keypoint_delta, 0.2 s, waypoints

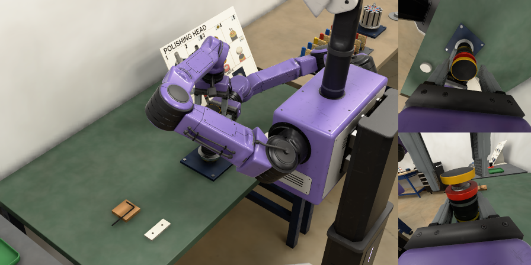R 48 1069 1341, -49 9 -87, -87 0 49, 55. L 47 1009 1343, 0 100 1, -98 -1 21, 69. Base. Camera 1215, 1 63 78, 100 -1 0

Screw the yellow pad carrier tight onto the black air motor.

R500503500487500507513500493 L498500500521501497485500504 B500500500
